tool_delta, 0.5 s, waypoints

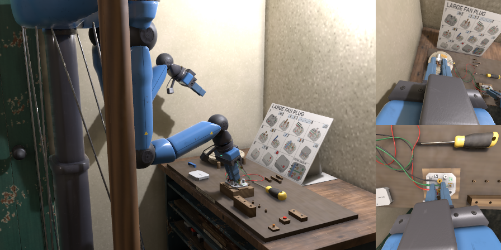R 163 551 1505, 28 94 19, 56 0 -83, 14. L 53 290 1890, 69 65 31, 41 0 -91, 15. Base. Camera 638, 0 23 97, 100 2 0

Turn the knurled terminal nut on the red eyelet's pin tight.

R498496499540500389500 L500500500 B500500500
